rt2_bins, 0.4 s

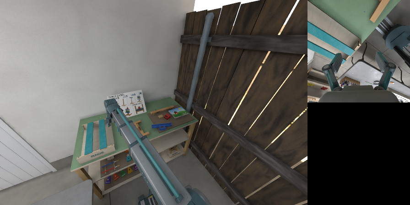R 688 175 232, -2 11 -99, -78 -62 -5, 89. Base. Camera 35 132 856, 75 -36 -55, -43 -90 0

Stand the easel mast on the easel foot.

0 159 60 115 131 132 112 29 128 128 128
